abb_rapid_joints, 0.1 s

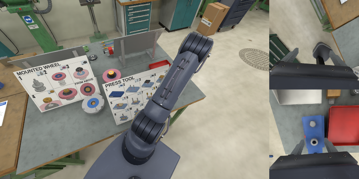R joints 89 31 7 70 -7 59 -144, 110 -730 111, 0 0 -100, 90 -44 0, 70. L joints 10 6 -22 83 -15 81 -6, 359 478 327, 0 0 -100, 42 -91 0, 110. Torso joints 585. Base. Head -52 55. Camera 16 -58 739, 36 -45 -82, -78 -62 0
T_ROB_R: MoveAbsJ [88.7,31.5,7.4,70.1,-7.3,58.8,-144.2], vmax, fine, tool0;
T_ROB_R: g_MoveTo 70.0;
T_ROB_L: MoveAbsJ [10.0,5.7,-22.0,83.5,-15.0,80.6,-5.6], vmax, fine, tool0;
T_ROB_L: g_MoveTo 110.0;
Set_torso [585.4];
Set_base [0.0,0.0,0.0];
Set_head [-51.7,54.7];

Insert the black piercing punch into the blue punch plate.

T_ROB_R: MoveAbsJ [88.7,29.6,7.5,69.4,-7.0,61.5,-144.3], vmax, fine, tool0;
T_ROB_R: g_MoveTo 40.0;
